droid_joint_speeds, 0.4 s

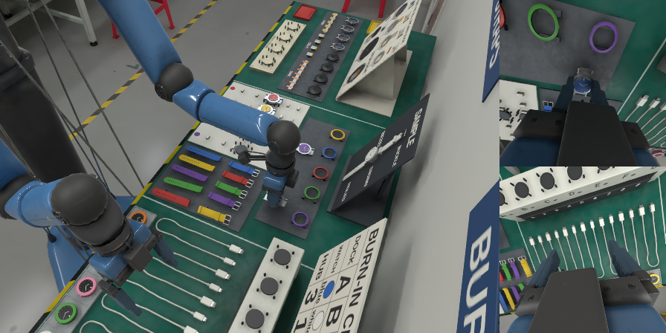R joints 2 10 122 0 -110 0, 528 -227 191, 38 0 -92, -2 -100 0, 94. L joints -7 28 69 0 -98 12, 602 153 41, 0 0 -100, 9 -100 0, 33. Torso joints 702. Camera 796 -383 858, -29 56 -78, 88 48 2

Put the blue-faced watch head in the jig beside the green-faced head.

[0.01, 0.00, -0.01, 0.00, 0.00, 0.00, 0.00, 0.27, -0.42, 0.73, -0.01, -0.32, -0.30, 0.76, 0.000]
